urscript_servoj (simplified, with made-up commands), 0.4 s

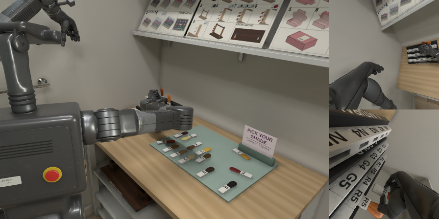R joints 65 72 -70 91 -18 -51 12, 602 -603 163, 36 -93 0, 93 36 -2, 10, tips 17 29 107, 17 64 109, 6 45 63, -10 43 56, -22 42 51. L joints 136 -9 -69 39 88 -90 25, 513 -122 508, 7 -4 -100, -86 50 -8, 96, tips 15 12 123, 21 -106 124, 4 -106 125, -13 -107 122, -28 -104 102. Torso joints 223. Base. Camera -660 -179 650, 87 -30 -39, -31 -95 3
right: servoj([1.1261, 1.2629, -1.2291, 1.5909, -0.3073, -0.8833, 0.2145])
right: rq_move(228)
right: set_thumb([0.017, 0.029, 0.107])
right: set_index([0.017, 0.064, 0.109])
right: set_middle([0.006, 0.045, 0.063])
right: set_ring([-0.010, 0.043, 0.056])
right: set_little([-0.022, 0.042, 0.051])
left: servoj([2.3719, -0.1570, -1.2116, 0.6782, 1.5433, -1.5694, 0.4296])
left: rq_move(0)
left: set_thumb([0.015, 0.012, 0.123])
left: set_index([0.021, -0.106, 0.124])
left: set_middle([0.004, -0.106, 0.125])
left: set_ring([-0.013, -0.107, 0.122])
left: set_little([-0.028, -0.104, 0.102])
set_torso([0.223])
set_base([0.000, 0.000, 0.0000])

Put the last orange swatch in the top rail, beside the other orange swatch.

right: servoj([1.1213, 1.2411, -1.2240, 1.5241, -0.3274, -0.8382, 0.2364])
right: rq_move(255)
right: set_thumb([0.017, 0.036, 0.103])
right: set_index([0.019, 0.056, 0.104])
right: set_middle([0.006, 0.045, 0.062])
left: servoj([2.3719, -0.1567, -1.2112, 0.6790, 1.5437, -1.5697, 0.4300])
set_base([0.000, 0.000, 0.0003])
